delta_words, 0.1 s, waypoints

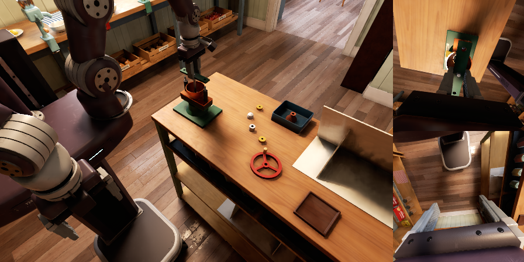R -241 428 171, 0 100 0, 66 0 75, 94. L -45 489 740, 1 100 1, -68 1 -74, 26. Base. Camera 693, -5 75 66, 100 7 0

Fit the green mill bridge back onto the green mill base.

R right 0 L down 20 tipaway 0 close 26 B500500500
